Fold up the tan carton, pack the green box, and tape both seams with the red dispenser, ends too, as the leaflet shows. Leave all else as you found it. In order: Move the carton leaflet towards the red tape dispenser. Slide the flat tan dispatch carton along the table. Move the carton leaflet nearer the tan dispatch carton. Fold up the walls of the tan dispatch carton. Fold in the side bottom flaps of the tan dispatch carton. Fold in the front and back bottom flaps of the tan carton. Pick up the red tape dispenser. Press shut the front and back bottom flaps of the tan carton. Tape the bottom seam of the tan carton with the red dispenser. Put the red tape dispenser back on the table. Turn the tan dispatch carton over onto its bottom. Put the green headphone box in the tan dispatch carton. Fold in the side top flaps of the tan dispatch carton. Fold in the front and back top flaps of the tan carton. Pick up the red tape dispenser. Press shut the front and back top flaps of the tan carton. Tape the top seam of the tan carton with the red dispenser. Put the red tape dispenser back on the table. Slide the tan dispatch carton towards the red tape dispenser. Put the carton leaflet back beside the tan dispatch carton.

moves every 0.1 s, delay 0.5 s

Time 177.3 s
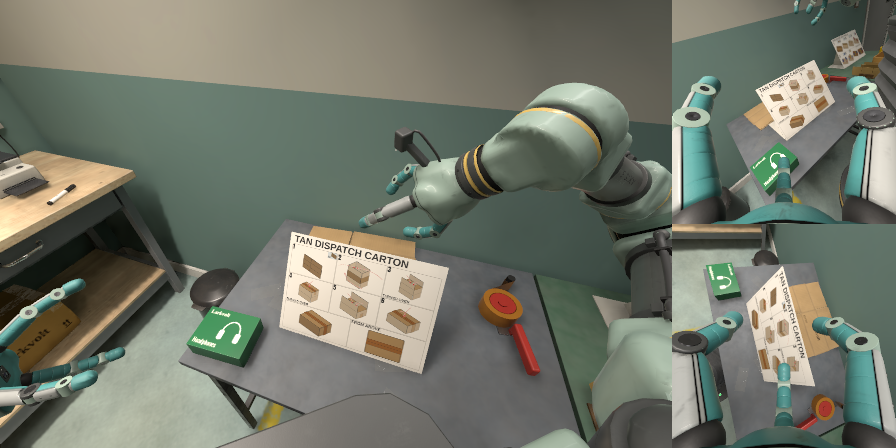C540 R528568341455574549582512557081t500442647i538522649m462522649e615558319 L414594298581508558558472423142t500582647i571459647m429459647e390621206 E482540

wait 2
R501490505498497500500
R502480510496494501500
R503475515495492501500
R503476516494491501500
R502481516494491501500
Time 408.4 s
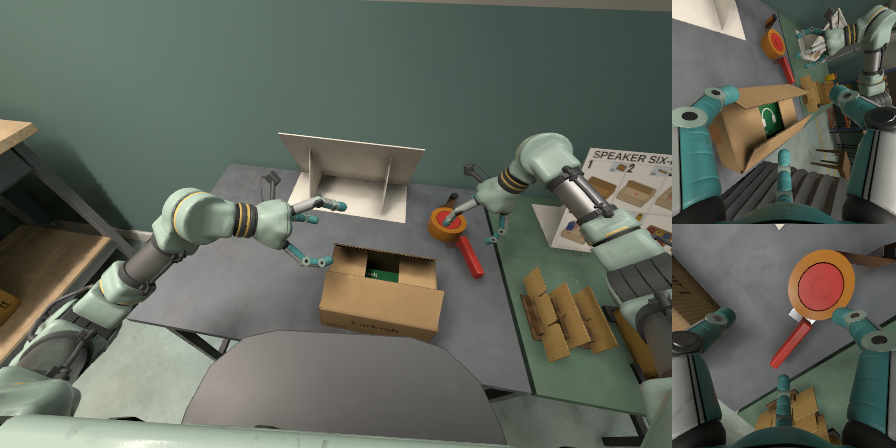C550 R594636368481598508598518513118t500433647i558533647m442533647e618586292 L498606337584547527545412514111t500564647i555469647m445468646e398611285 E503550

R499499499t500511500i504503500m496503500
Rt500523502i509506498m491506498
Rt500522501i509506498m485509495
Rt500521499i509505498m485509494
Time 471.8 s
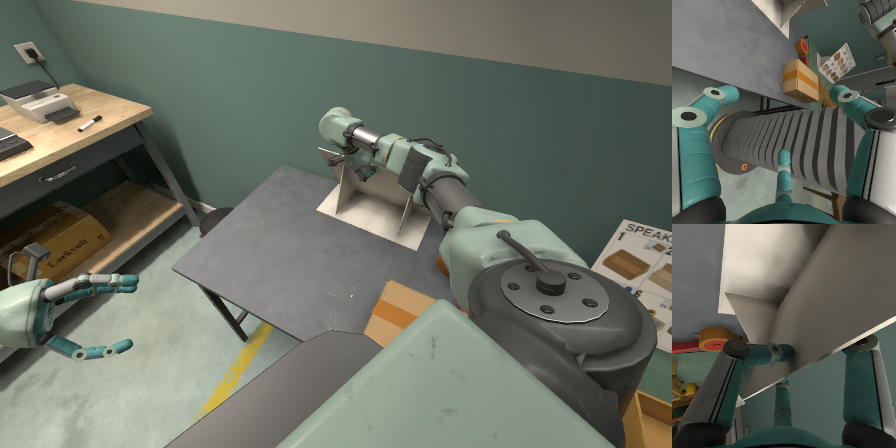C548 R534632426551582526542450576043t500506632i533521646m461521648e549578355 L414606301579550535546413520111t500564647i555468646m445469647e379594212 E462548

R498474494507500496500
R497466491509500494500
R497467490509500494500i498495498m494489500
R497476491507500496500i497494497m495489500
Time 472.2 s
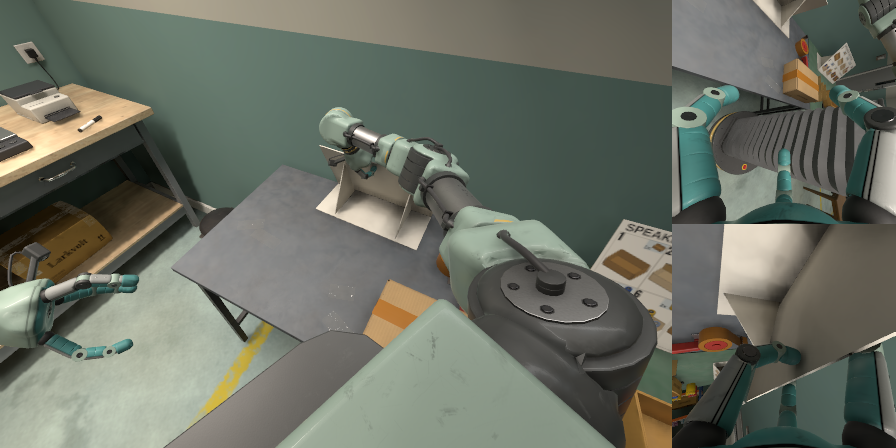C548 R534632426551582526542450575048t500512629i536526647m472527648e549578355 L414606301579550535546413520111t500564647i555468646m445469647e379594212 E462548

Ri497491497
Ri496487497m496488499
Ri495484497m497488499
Ri494483497m498487499
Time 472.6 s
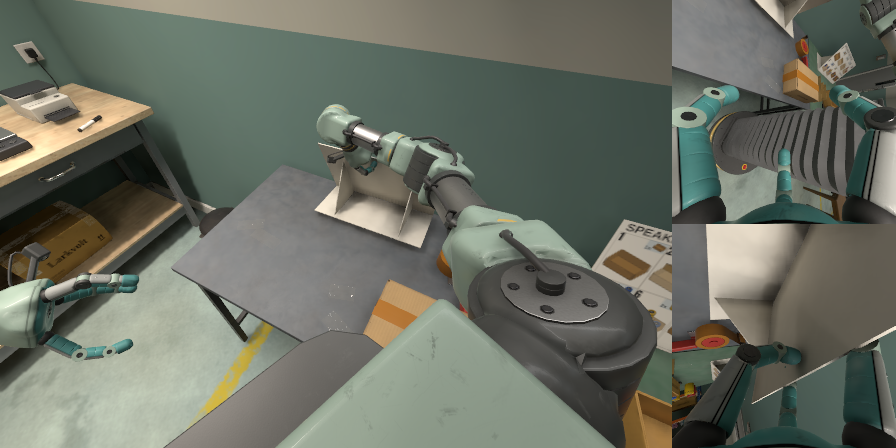C548 R534625425554578531540443572048t500513630i536523648m470528646e552577355 L414606300579550535546413520111t500564647i555468646m445469647e379594212 E462548

R498497495501499499500
R486497482503497498500
R474497468504494497500e499504499
R468498458504487498500
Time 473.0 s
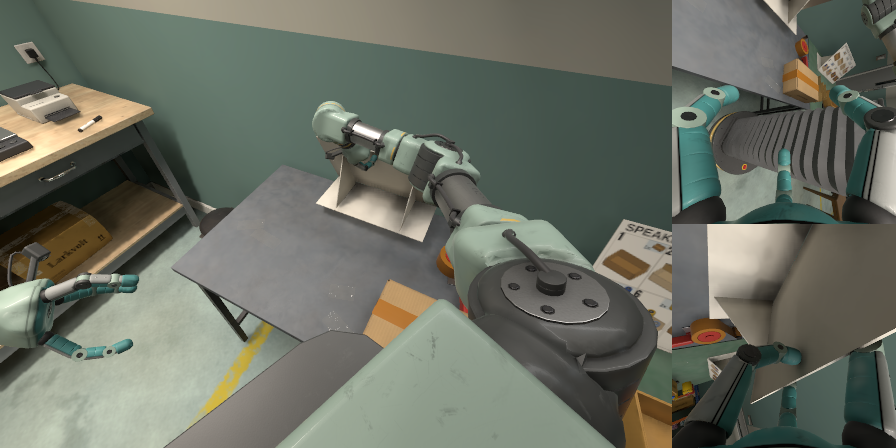C548 R533620423556574536538438569048t500513630i535523646m470528646e553576355 L414606301579550535546413520111t500564647i555468646m445469647e379594212 E462548

R473497457503479499500
R481498461501474500500
R487498465500472500500
R490498470500472500500
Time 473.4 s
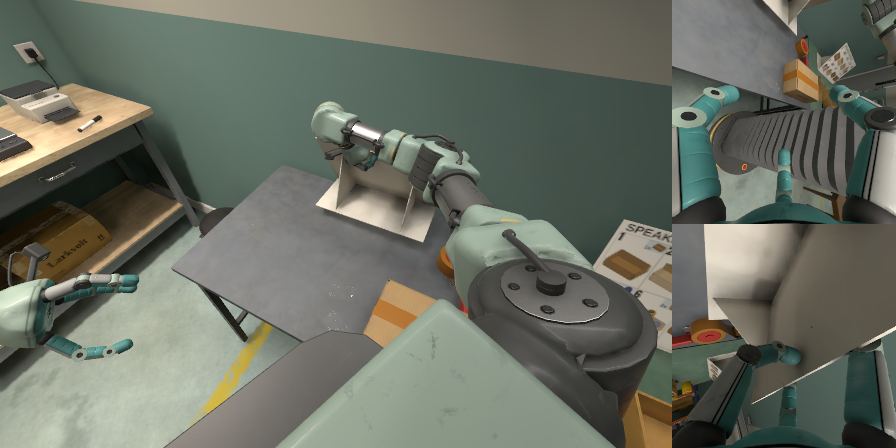C548 R532620422557574537537437569047t500512630i535522646m470528646e554576355 L414606300579550535546413520111t500564647i555468646m445469647e379594212 E462548

R490498472500471499500
R491498476500471499500
R491498479500471500500
R493497483501472500500
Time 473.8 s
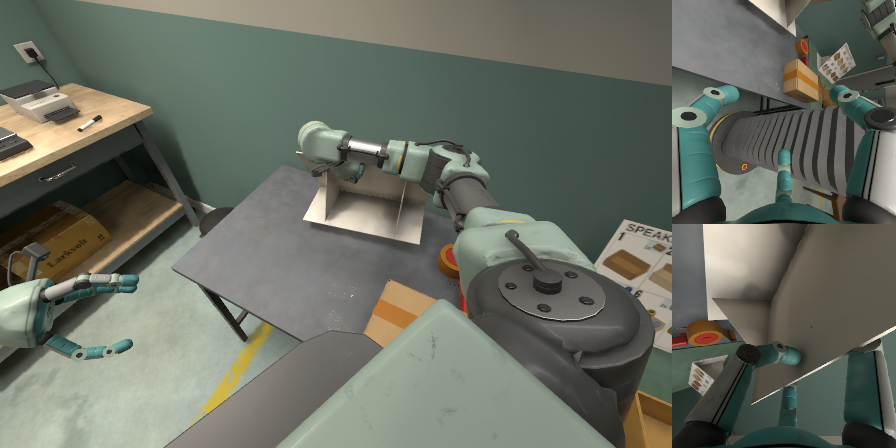C548 R522620409548571551521434572047t500512630i535522646m470528646e560577354 L415606300579550535545413520111t500564647i555468646m445469647e379594212 E462548

R494497486501472500500
R496497490501472500500
R497498492500471500500
R496497494500471500500
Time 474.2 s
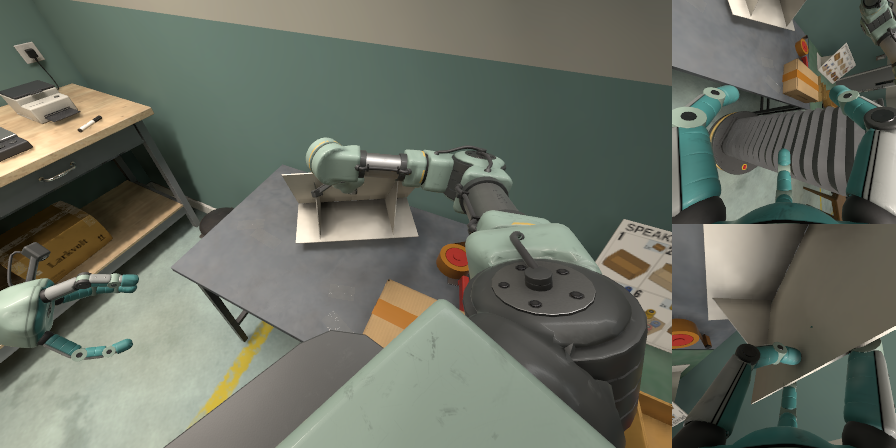C548 R518620400528572564495435576047t500513630i535522646m470528646e571578351 L414606301579550535546413520111t500564647i555468646m445469647e379594212 E462548

R495498495501471500500
R494497497501471501500
R494498497501471501500
R494497498500471501500
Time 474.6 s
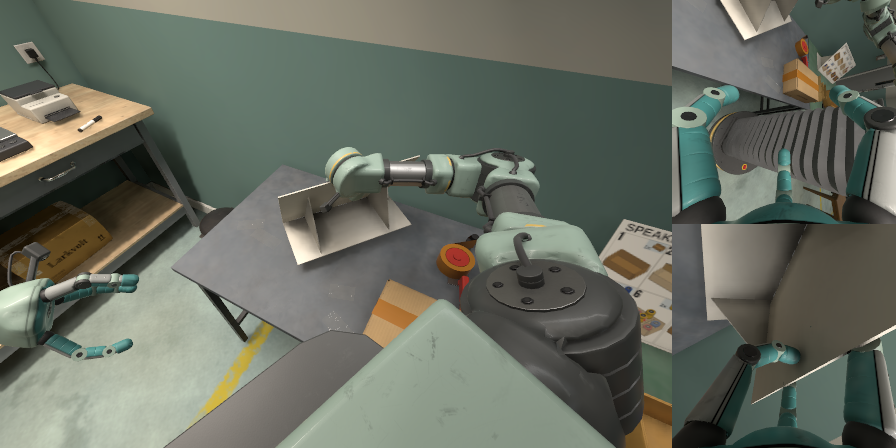C548 R515620395506572570470435569046t500511630i535521646m470528646e582576347 L414606301579550535545413520111t500564647i555468646m445469647e379594212 E462548

R493498499500471500500
R491497500500471500500
R490497500501471500500
R489497500501471501500
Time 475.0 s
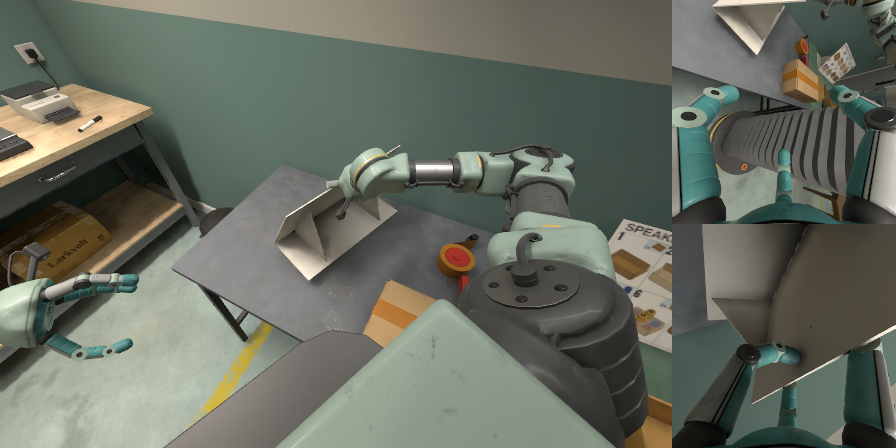C548 R512620394482572567447435555046t500512630i535522646m470528646e592571343 L414606301579550535546413520111t500564647i555468646m445469647e379594212 E462548

R488498501501471501500
R487497502500471501500
R486497502500471501500
R486497502500471501500
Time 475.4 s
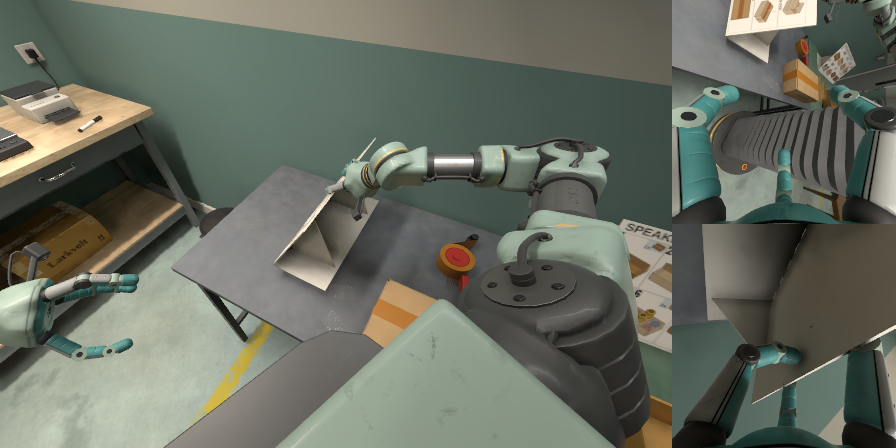C548 R509620394460572556431436534047t500512630i535522646m470528646e599566339 L414606301579550535546413520111t500564647i555468646m445469647e379594213 E462548

R487497503501471501500
R488497503501471501500
R489496504501471501500
R490497503500471501500
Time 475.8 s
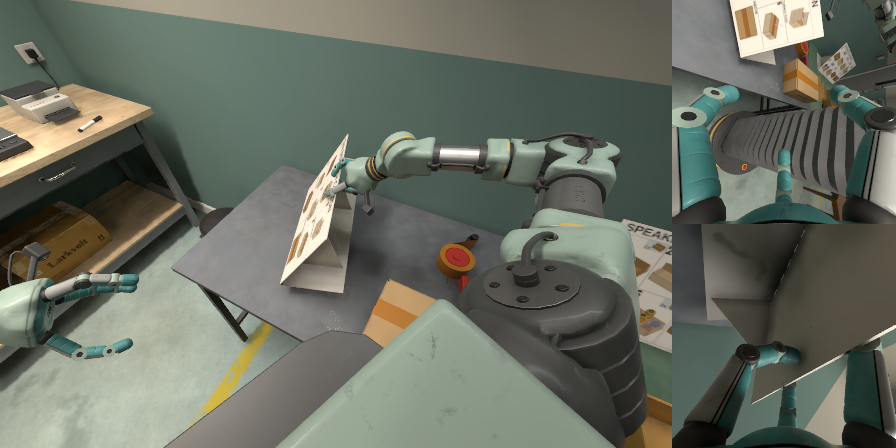C548 R505620394443572539424436509046t500512630i535521646m470528646e600564339 L414606301579550535546413520111t500564647i555468646m445469647e379594213 E462548

R491497504500471501500
R493497502500471501500
R494496501500471501500
R496497499500471501500
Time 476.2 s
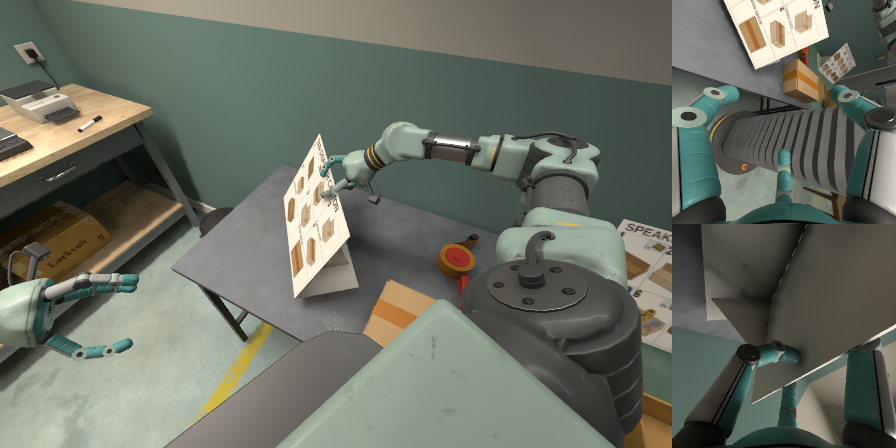C548 R500620395433572518426435483046t500511630i535521646m470528646e595566342 L414606301579550535546413520111t500564647i555468646m445469647e379594212 E462548

R496497498500471501500
R497497496500471501500
R498497496500473500500
R499497496500481500500
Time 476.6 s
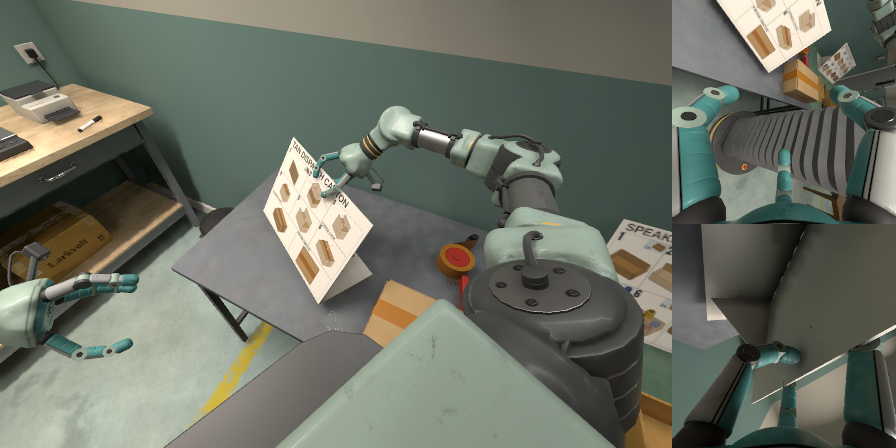C548 R497620397431572493436435458047t500512630i535521646m470528646e584571347 L414606301579550535546413520111t500564647i555468646m445469647e379594212 E462548

hold
hold
R501498497
hold
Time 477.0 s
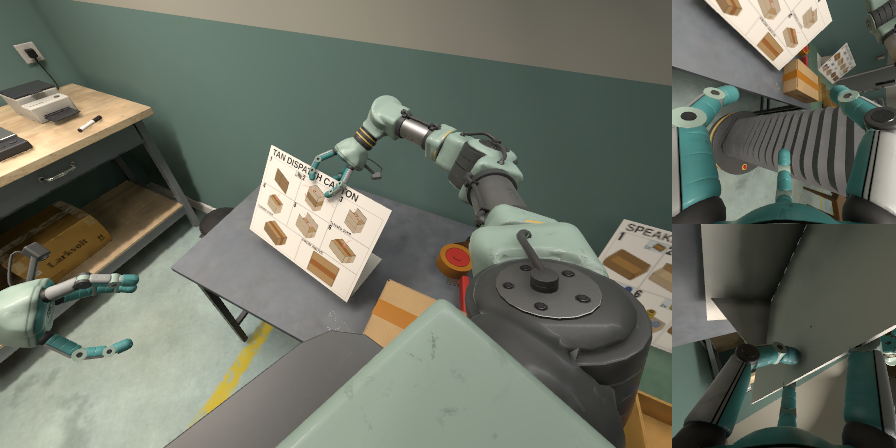C548 R496620396437571470455435439047t500512630i535521646m470528646e570573353 L414606301579550535546413520111t500564647i555468646m445469647e379594212 E462548

hold
hold
hold
R500499498
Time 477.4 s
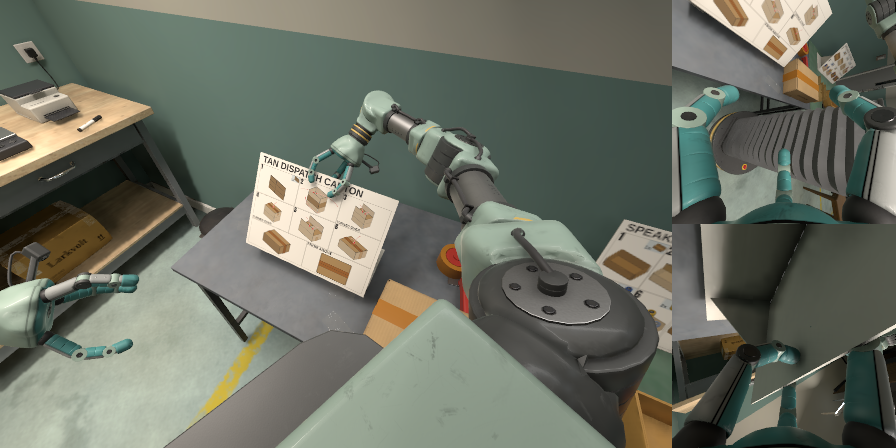C548 R496620395443572460466435432046t500511630i535521646m470528646e561573355 L415606300579550535545413520111t500564647i555468646m445469647e379594212 E462548

hold
hold
hold
R500509499499500499500
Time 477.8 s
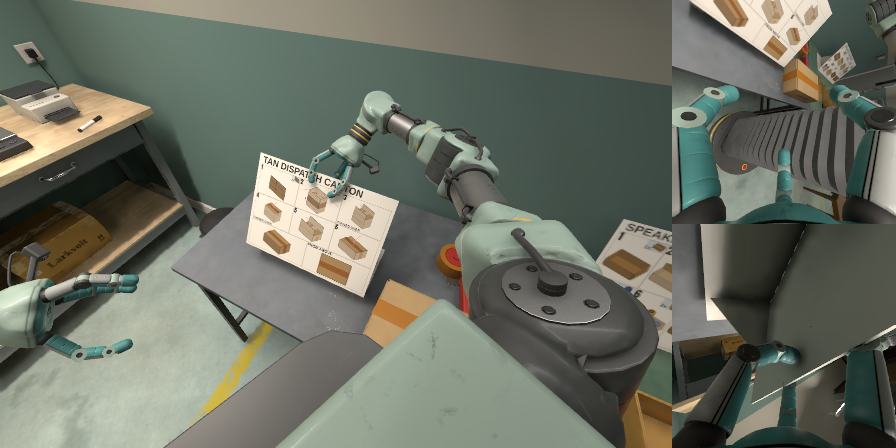C548 R496620395443572460466435432046t500512630i535521646m470528646e561573355 L414606300579550535546413520111t500564647i555468646m445469647e379594212 E462548

R501521499
R501529499498500498500
R501527499
R500521499499500499500e477513499
